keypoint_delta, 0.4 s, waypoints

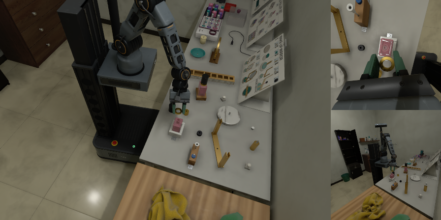R 110 859 651, 1 86 -52, -100 1 -1, 37. Base. Camera 1777, 4 80 60, 100 -5 0

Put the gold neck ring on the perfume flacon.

R500501497494500499506500499 B500500500
